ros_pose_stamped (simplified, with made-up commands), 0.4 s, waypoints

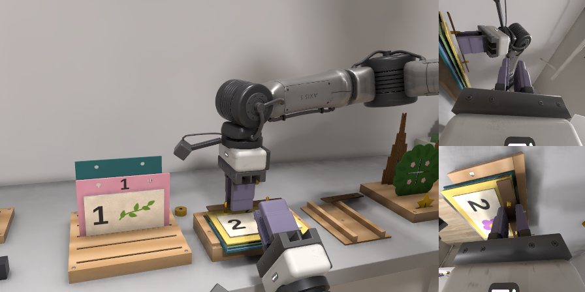R 524 -135 62, 0 -1 -100, 79 -61 0, 17. L 417 -41 105, 66 -48 57, -46 34 82, 13. Base. Camera 212 406 343, 53 -80 -28, -83 -56 4
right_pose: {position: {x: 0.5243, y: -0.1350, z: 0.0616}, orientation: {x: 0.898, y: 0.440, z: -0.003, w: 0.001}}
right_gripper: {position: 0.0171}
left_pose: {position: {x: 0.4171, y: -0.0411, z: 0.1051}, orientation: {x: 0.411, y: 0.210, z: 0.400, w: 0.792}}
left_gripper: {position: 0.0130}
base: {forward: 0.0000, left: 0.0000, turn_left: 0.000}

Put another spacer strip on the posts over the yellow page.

right_pose: {position: {x: 0.5244, y: -0.1351, z: 0.0603}, orientation: {x: 0.896, y: 0.443, z: 0.001, w: -0.001}}
right_gripper: {position: 0.0106}
left_pose: {position: {x: 0.4168, y: -0.0414, z: 0.1047}, orientation: {x: 0.414, y: 0.209, z: 0.401, w: 0.790}}
